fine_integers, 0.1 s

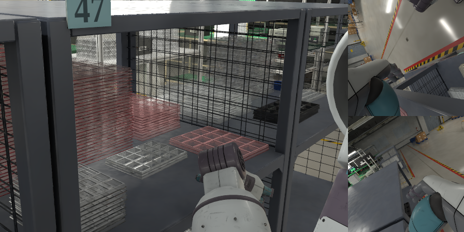R 440 -339 1434, 80 -30 -52, -40 -91 -9, 119, tips 21 -14 152, 30 130 154, 6 130 155. L 482 -13 871, 75 -51 -42, 65 67 35, 119, tips 21 27 144, 30 -143 145, 6 -143 146. Camera -20 819 1363, 61 -73 -30, -76 -65 2
44041,-33918,143401,25686,-6013,14677,11900,2126,-1355,15192,2996,12956,15362,573,13024,15452,48204,-1263,87070,9550,17625,-1345,11900,2136,2654,14432,2979,-14265,14520,574,-14334,14627

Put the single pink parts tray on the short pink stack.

44053,-33936,143370,25708,-5997,14685,11900,2125,-1353,15192,2996,12954,15362,572,13022,15453,48553,-6276,85260,11437,16390,333,11900,2155,2749,14394,2975,-14326,14589,574,-14373,14637
